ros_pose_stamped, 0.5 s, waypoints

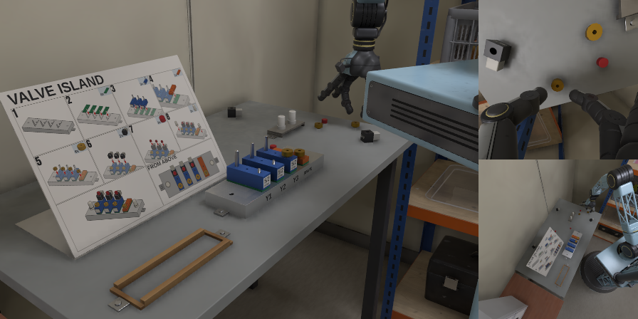R 674 -154 55, 1 0 -100, 99 16 1, 35, tips 0 -30 176, 30 125 157, 0 28 178, -30 125 157. Base. Camera -406 702 460, 84 -37 -39, -40 -91 -1
pose: {position: {x: 0.6738, y: -0.1540, z: 0.0552}, orientation: {x: 0.649, y: 0.761, z: 0.004, w: 0.003}}
gripper: {position: 0.0354}
thumb: {thumb_x: 0.0000, thumb_y: -0.0302, thumb_z: 0.1760}
index: {index_x: 0.0303, index_y: 0.1247, index_z: 0.1570}
middle: {middle_x: 0.0000, middle_y: 0.0285, middle_z: 0.1781}
ring: {ring_x: -0.0303, ring_y: 0.1246, ring_z: 0.1569}
base: {forward: 0.0000, left: 0.0000, turn_left: 0.000}

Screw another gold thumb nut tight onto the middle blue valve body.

pose: {position: {x: 0.6728, y: -0.1525, z: 0.0262}, orientation: {x: 0.649, y: 0.761, z: 0.004, w: 0.003}}
gripper: {position: 0.0350}
thumb: {thumb_x: 0.0000, thumb_y: -0.0303, thumb_z: 0.1756}
index: {index_x: 0.0303, index_y: 0.1243, index_z: 0.1571}
middle: {middle_x: 0.0000, middle_y: 0.0277, middle_z: 0.1776}
ring: {ring_x: -0.0303, ring_y: 0.1250, ring_z: 0.1569}
base: {forward: -0.0002, left: 0.0000, turn_left: 0.000}
